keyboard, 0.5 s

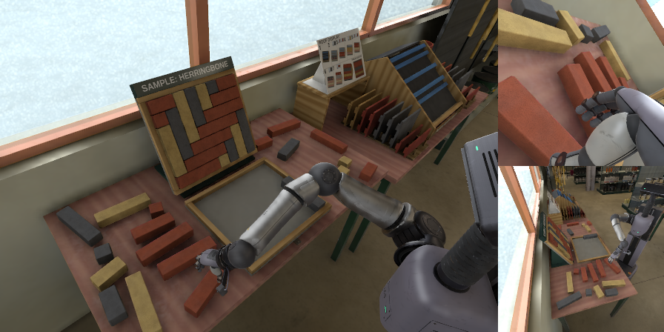R -71 836 452, 0 100 0, -85 0 52, 55, tips 13 5 104, 18 73 105, 4 74 105, -10 74 102. Base. Camera 1720, 4 66 75, 100 -6 0

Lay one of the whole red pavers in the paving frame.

> a1 f33 q1 x2 thumb 0 1 0 index 0 -1 0 middle 0 -1 0 ring 0 -2 0
